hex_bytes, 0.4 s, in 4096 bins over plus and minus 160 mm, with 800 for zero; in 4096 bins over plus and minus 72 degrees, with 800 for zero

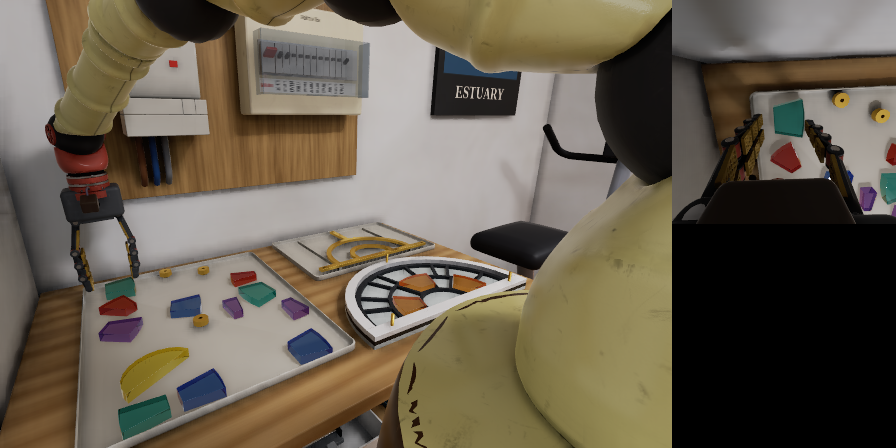R -455 309 653, 2 100 2, 83 -3 55, 66. Base. Camera 361, 0 30 96, 100 0 0

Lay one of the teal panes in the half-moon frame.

82F86488F8108048009C9800800800
